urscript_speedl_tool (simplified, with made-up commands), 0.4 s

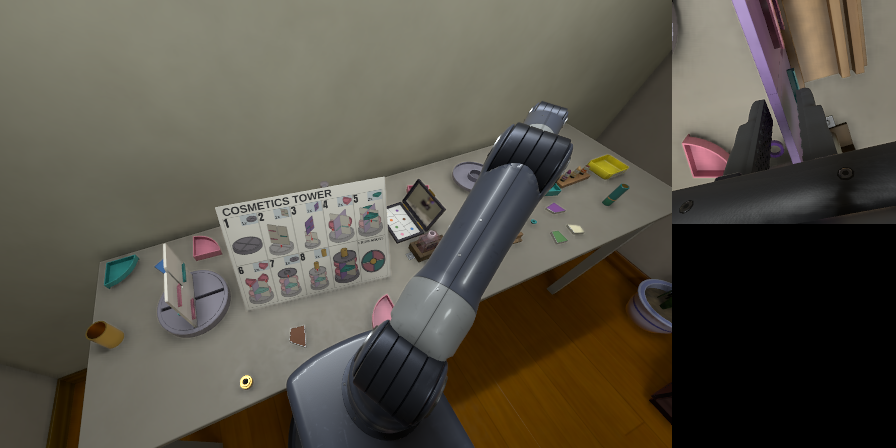R 485 592 603, -1 100 1, 30 1 -95, 22. Base. Camera 760, 0 78 62, 100 0 0

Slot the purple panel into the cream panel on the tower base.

speedl(in_tool([0.002, -0.001, 0.008, 0.00, 0.00, 0.00]), a=5)
rq_move(205)
set_base([0.000, 0.000, 0.000])
